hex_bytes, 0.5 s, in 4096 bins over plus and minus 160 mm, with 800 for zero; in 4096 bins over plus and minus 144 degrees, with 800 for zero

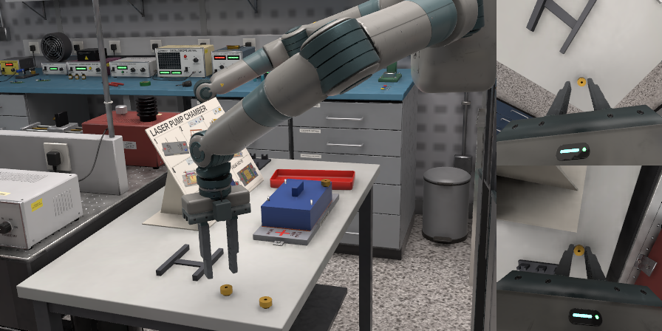R -158 616 1994, 0 100 0, -93 0 37, 28. L -88 576 1160, 0 100 1, 92 0 38, 42. Base. Camera 633, -2 29 96, 100 5 0

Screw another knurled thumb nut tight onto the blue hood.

7D28277697FF8037FDE12800800800800800800AB9800800800
